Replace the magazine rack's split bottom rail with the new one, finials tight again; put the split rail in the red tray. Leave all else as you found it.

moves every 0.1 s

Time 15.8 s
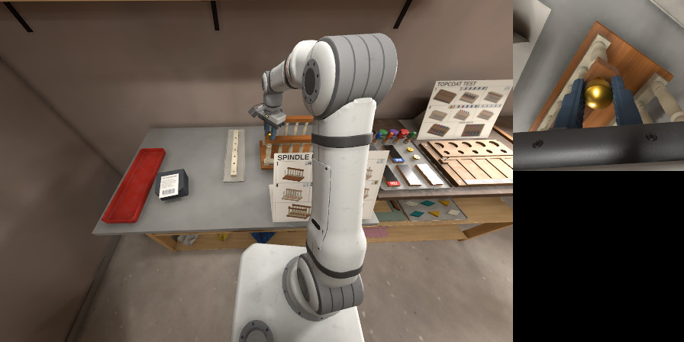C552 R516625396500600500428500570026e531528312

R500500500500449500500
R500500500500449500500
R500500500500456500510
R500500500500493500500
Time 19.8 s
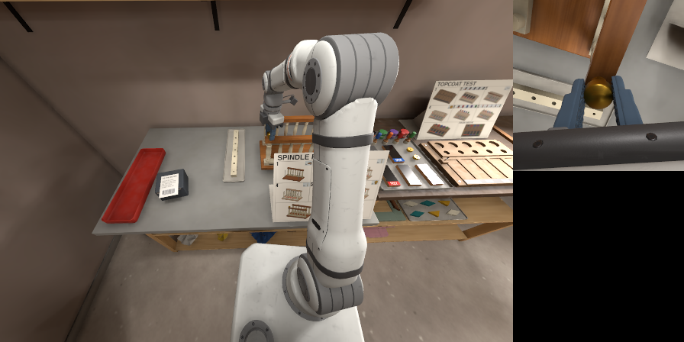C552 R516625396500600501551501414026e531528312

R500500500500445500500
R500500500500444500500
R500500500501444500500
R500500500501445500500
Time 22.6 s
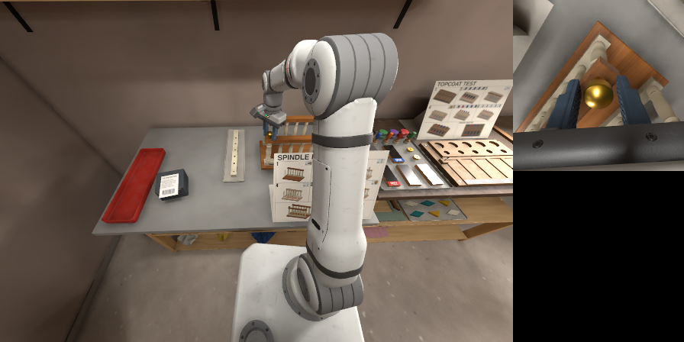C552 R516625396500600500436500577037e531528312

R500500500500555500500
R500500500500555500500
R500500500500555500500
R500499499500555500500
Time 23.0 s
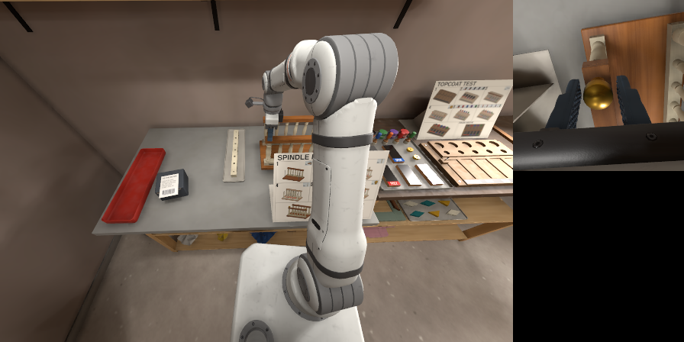C552 R516625396500600500514500599037e531528312

R500499499500556500500
R500500500500556500500
R500500500500555500500
R500500500500555500500
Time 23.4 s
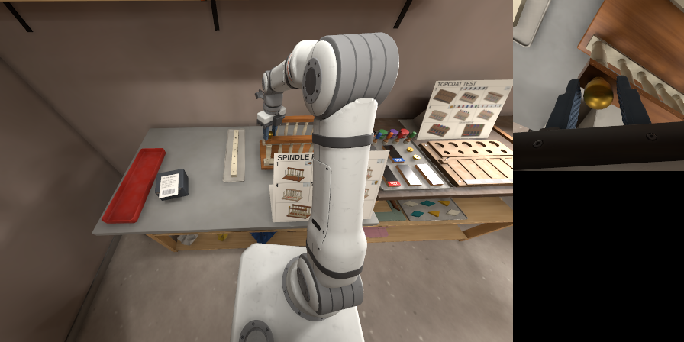C552 R516625396500600501583499556037e531527312

R500500500500555500500
R500500500500556501500
R500500500500556501500
R501499499499555500500
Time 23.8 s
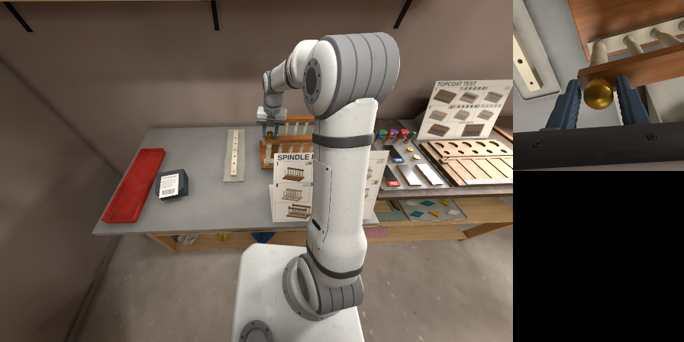C552 R516625396500600501597501475037e531527312

R500500500499555500500
R500500500500555500500
R500500500500555500500
R500499500500556500500
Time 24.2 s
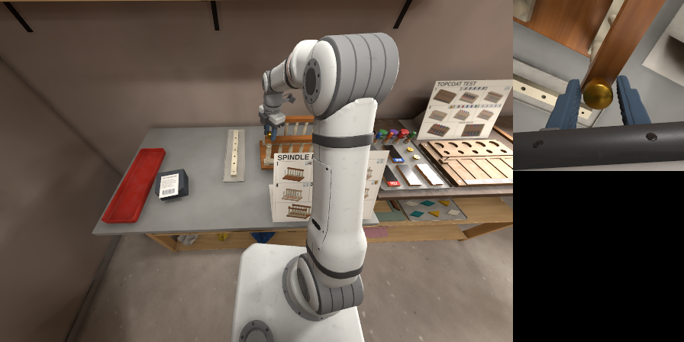C552 R516625396500600501547500412037e531528312

R500500500500556500500
R500500500500555500500
R500499499500555500500
R500500500500555500500
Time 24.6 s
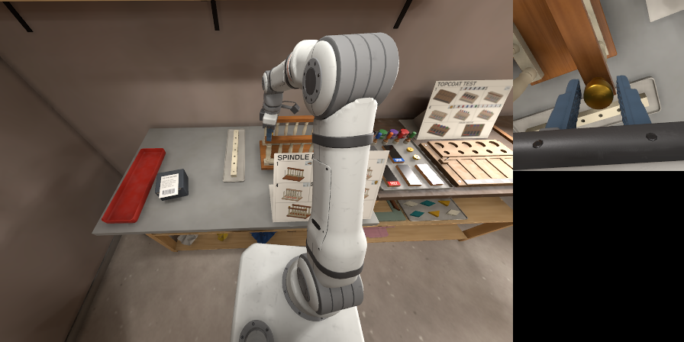C552 R516625396500600501466501406037e531528312

R500500500500555500500
R500500500500556500500
R500499500500548500464
R500499500500509500500
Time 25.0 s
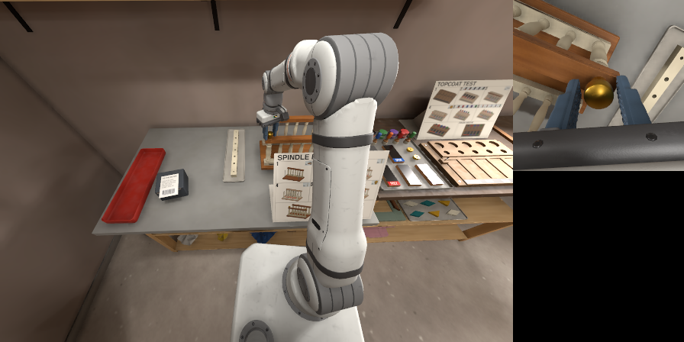C552 R516625396500600500413500450034e531528312

R500500500500468500500
R500500500501448500500
R500500500501444500500
R500500500500444500500
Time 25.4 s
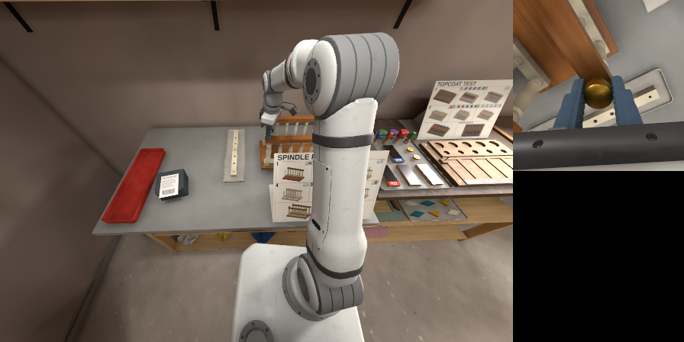C552 R516625396500600501471501404026e531528312

R500500500500445499500
R500500500501445500500
R500500500501444500500
R500500500501444500500
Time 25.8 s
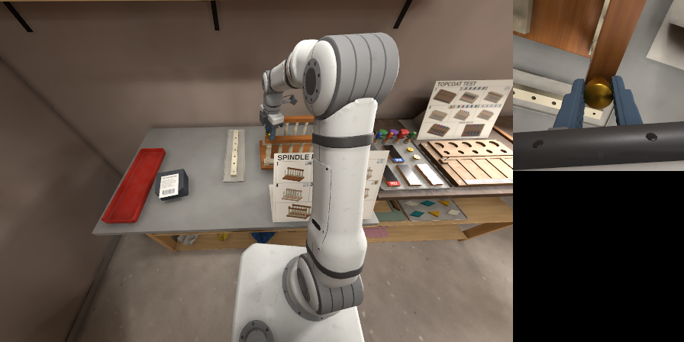C552 R516625396500600501552500414026e531528312

R500500500500445500500
R500500500500445500500
R500500500500444500500
R500500500500444500500
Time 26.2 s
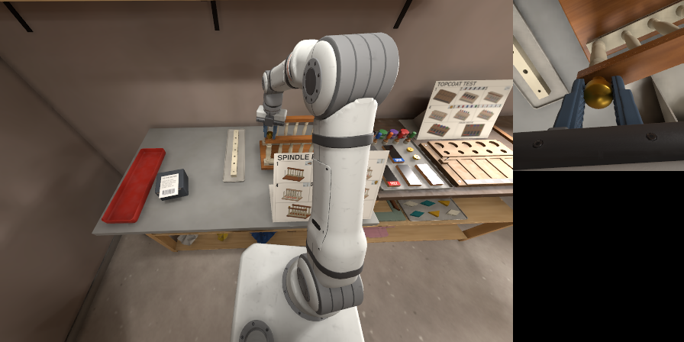C552 R516625396500600500598500481026e531528312

R500500500500445500500
R500500500500445500500
R500500500500445500500
R500500500500444500500
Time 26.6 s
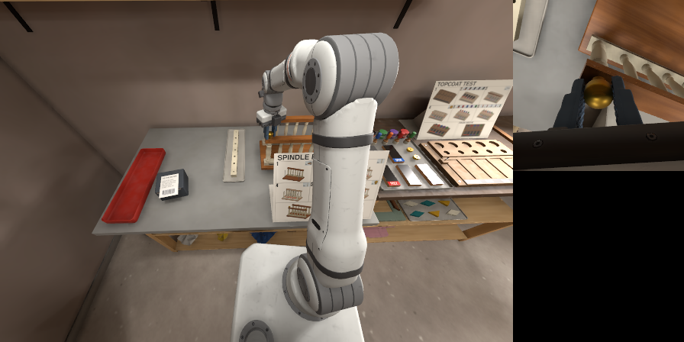C552 R516625396500600500580500559026e531528312

R500500500500444500500
R500500500500445500500
R500500500500445500500
R500500500500444500500
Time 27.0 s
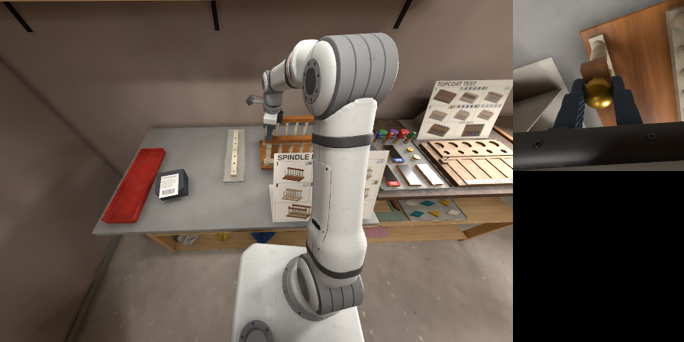C552 R516625396500600500520500598026e531528312

R500500500500444500500
R500500500500445500500
R500500500500445500500
R500500500500444500500
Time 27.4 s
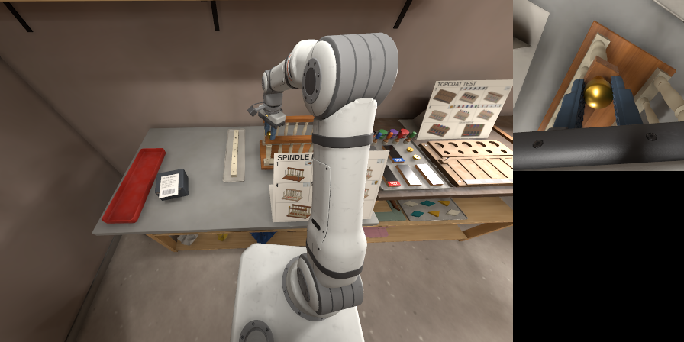C552 R516625396500600500433500574026e531528312

R500500500500444500500
R500500500500445500500
R500500500500449500500
R500500500500468500500
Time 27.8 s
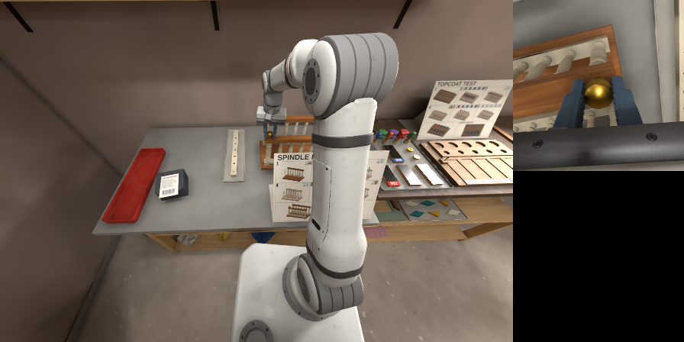C552 R516625396500600501400500506026e531528312

R500500500500488500500
hold
hold
R500500500500524500510
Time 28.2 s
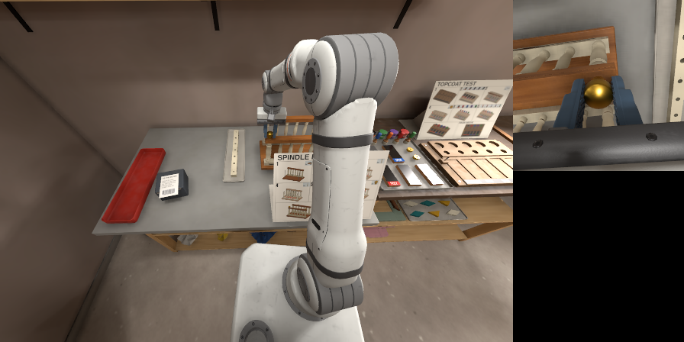C552 R516625396500600501400500506026e531528312

R500500500500547500500
R500500500500555500500
R500500499500555500500
R500500499500555500500
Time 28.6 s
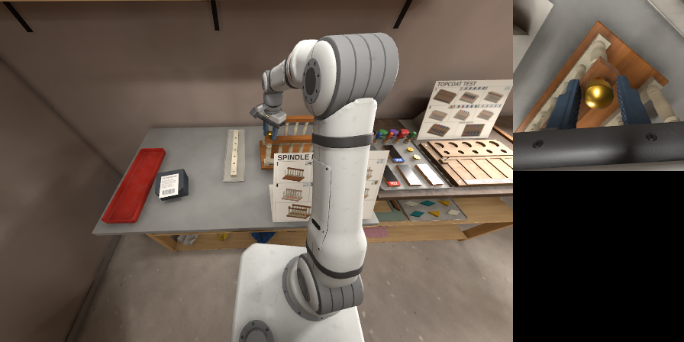C552 R516625396500600500436500577036e531528312

R500500500500555500500
R500500500500555500500
R500500500500556500500
R500499500500556500500
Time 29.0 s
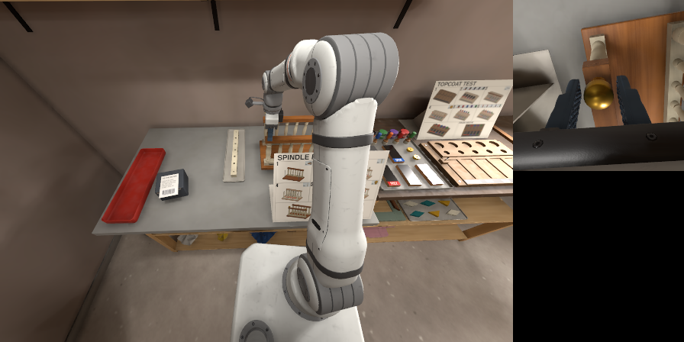C552 R516625396500600501515499599036e531528312

R500499500500555500500
R500500500500555500500
R500500500500555500500
R500500500500555501500
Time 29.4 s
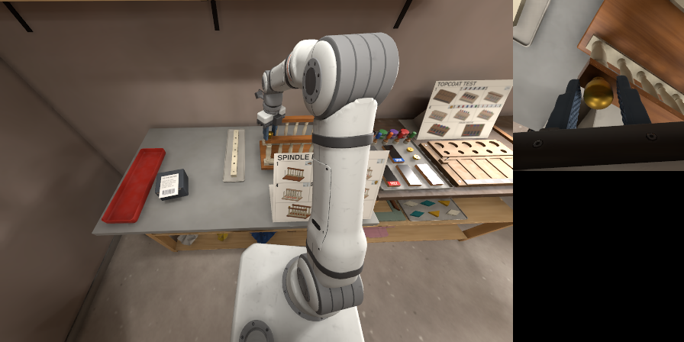C552 R516625396500600501583500556036e531528312

R500500500500556501500
R501500499500556500500
R500500499500555500500
R500499500500555500500
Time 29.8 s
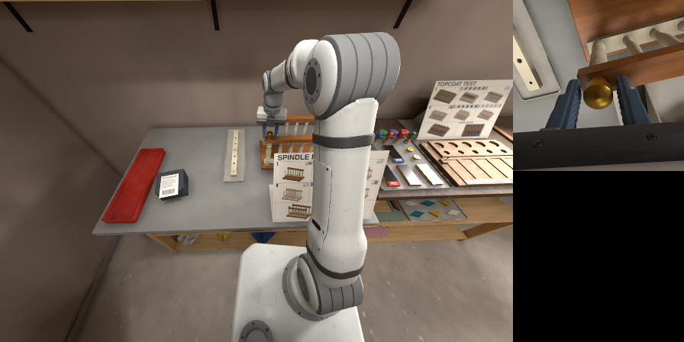C552 R516625396500600501597500476036e531527312

R500499500499556500500
R500500500500556500500
R500500500500555500500
R500500500500555501500
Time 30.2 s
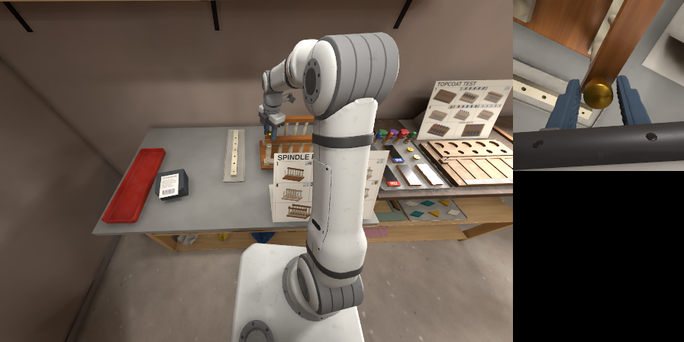C552 R516625396500600501547500412036e531527312

R500500500500555501500
R500500500500555500500
R500499499500555500500
R500500500500556500500
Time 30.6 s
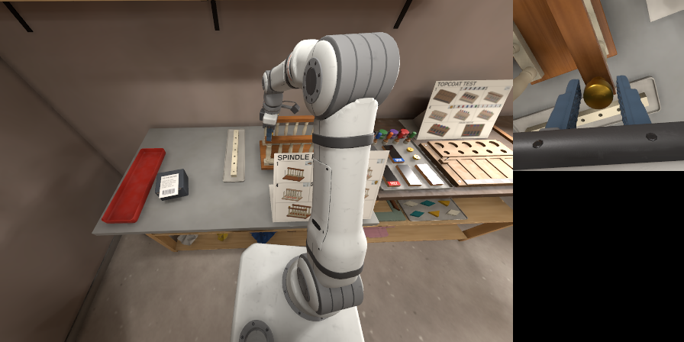C552 R516625396500600501466501406036e531527312

R500500500500556500500
R500500500500555500500
R500499499500547500464
R500499500500509500500
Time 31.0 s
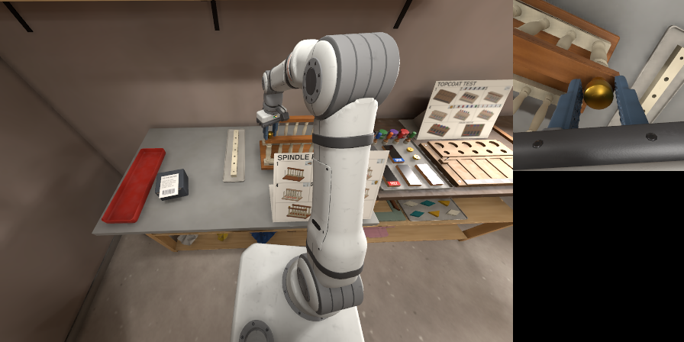C552 R516625396500600501413501450029e531527312

R500500500500468500500
R500500500500448500500
R500500500500445500500
R500500500500445500500
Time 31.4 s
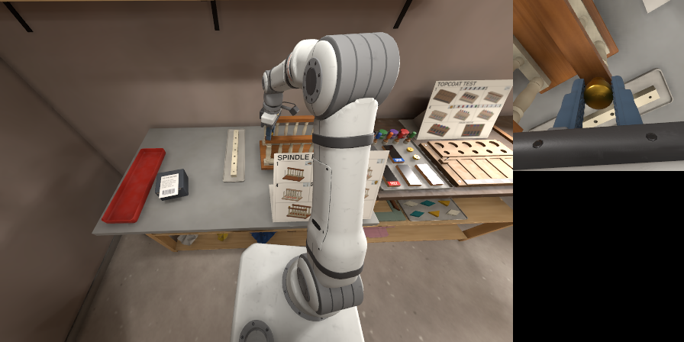C552 R516625396500600501470501404026e531527312

R500500500500444500500
R500500500500444500500
R500500500500445500500
R500500500500445500500
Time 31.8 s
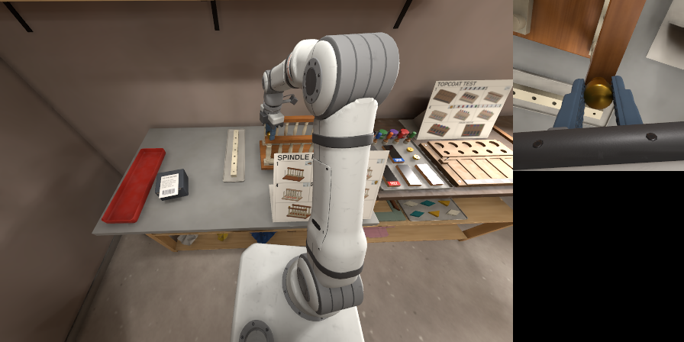C552 R516625396500600500551500414026e531527312

R500500500500444500500
R500500499501444500500
R500500499501445500500
R500500499500445500500
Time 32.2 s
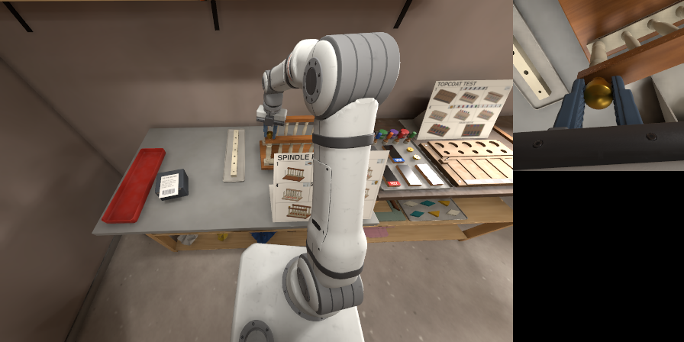C552 R516625396500600501598500480026e531527312

R500500499500444500500
R500500499500444500500
R500500499500445500500
R500500499500445500500
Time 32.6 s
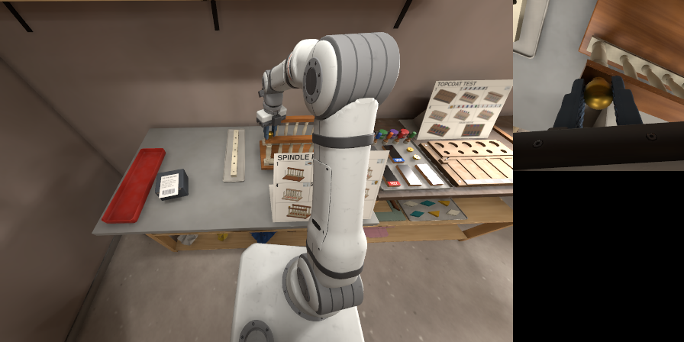C552 R516625396500600501580500560026e531527312

R501500499500444500500
R501500499500444500500
R501500499500445499500
R501500499500445499500
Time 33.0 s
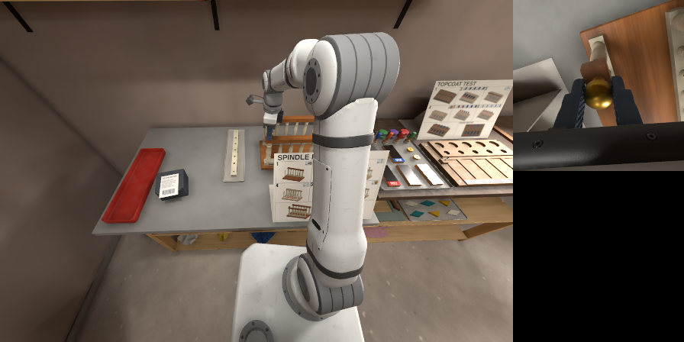C552 R516625396500600500510500600026e531527312

R501500500500445500500
R501500500500444500500
R501500500500444500500
R501500500500445500500
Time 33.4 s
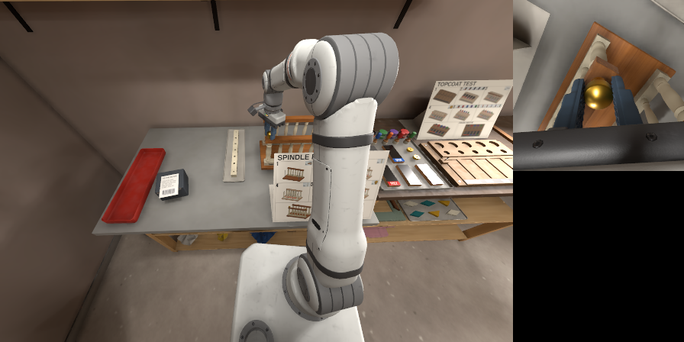C552 R516625396500600500433500574026e531528312

R501500500501445500500
R501500500501444500500
R501500500501448500500
R500500500500468500500
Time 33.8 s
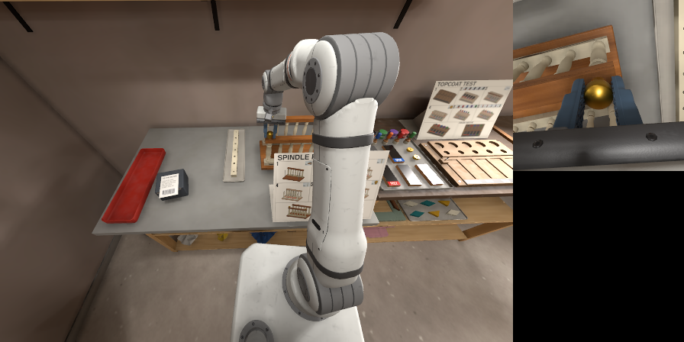C552 R516624396500600500400500506026e531527312

R500500500500489500500
R500500500500498500500
hold
R500500500500504500510
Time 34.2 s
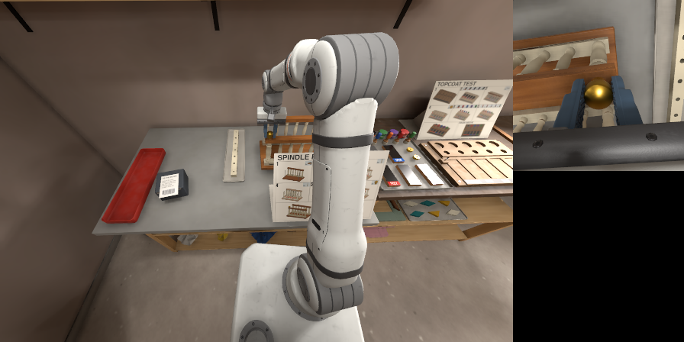C552 R516624396500600500400500503026e531527312

R500500500500523500500
R500500500500544500500
R500500500500554500500
R500500500500555500500
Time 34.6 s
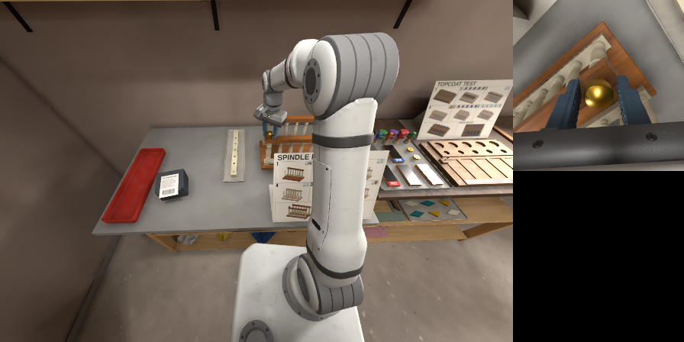C552 R516625396500600500422500562036e531528312

R500500500500555500500
R500500500500555500500
R500500500500556500500
R500499500500556500500
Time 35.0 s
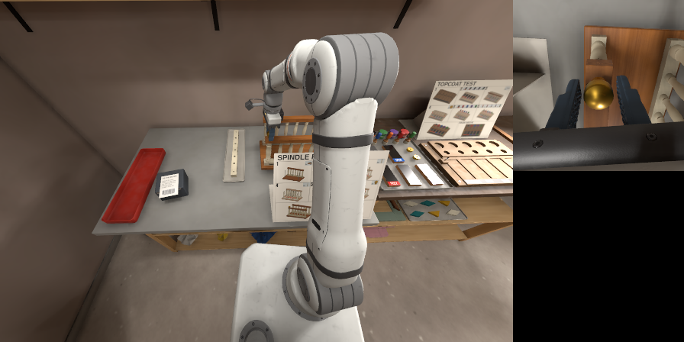C552 R516625396500600500494500600036e531528312

R500499500500555500500
R500500500500555500500
R500500500500555500500
R500500500500555500500
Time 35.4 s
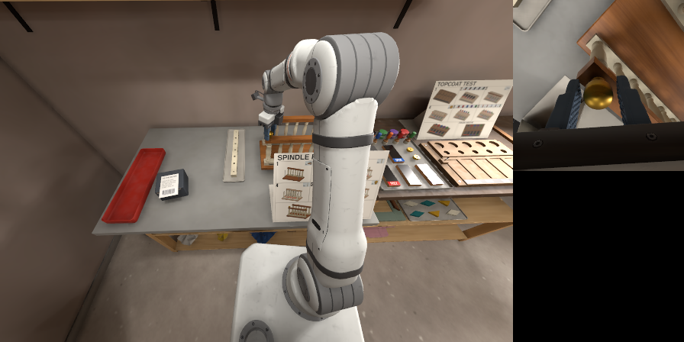C552 R516625396500600501570499572036e531527312

R500500499500556500500
R500500499500556501500
R500499500500555501500
R500499500499555500500
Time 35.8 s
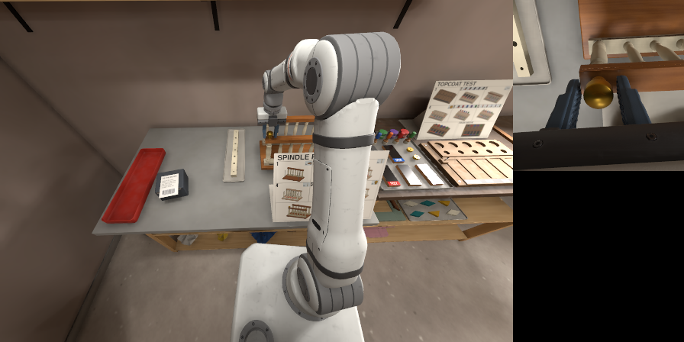C552 R516624396500600501600500496036e531527312

R500500500499555500500
R500500500500555500500
R501500500500556500500
R500500500500556500500
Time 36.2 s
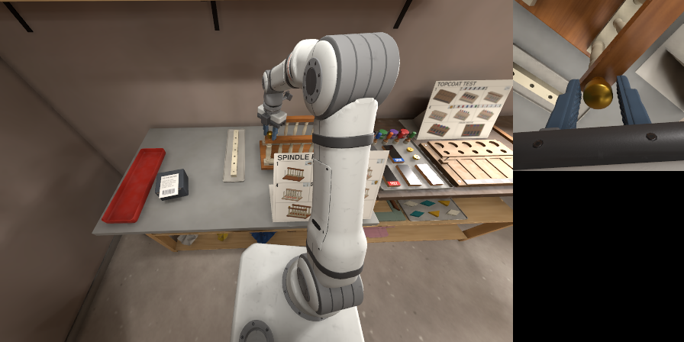C552 R516625396500600501564500423036e531527312

R500500500500555500500
R500500500500555500500
R500499500500555500500
R500500500500555500500
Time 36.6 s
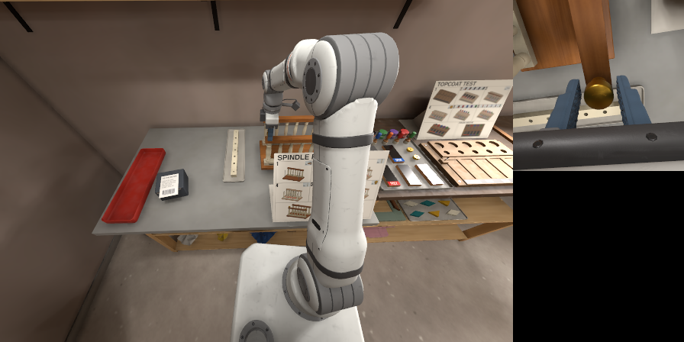C552 R516625396500600500487501401036e531528312

R500500500500556500500
R500500499500556500500
R500499500500555500500
R500499500500548500464
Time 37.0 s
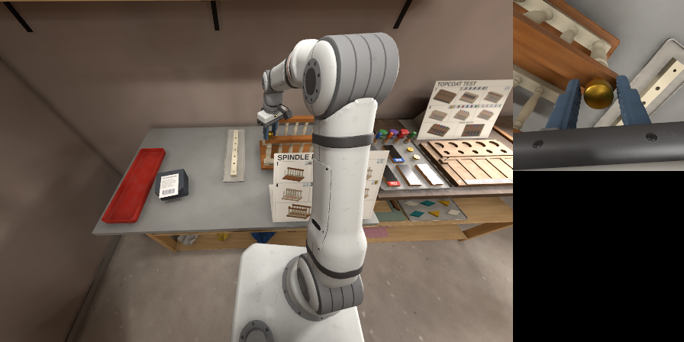C552 R516624396500600500418500443036e531528312

R500500500500509500500
R500500500501467500500
R500500500501448500500
R500500500500445500500
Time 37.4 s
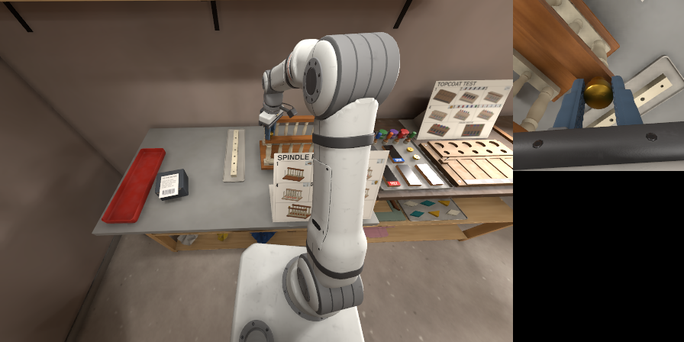C552 R516625396500600501451501413027e531527312

R500500500500445499500
R500500500500444500500
R500500500500444500500
R500500500501445500500
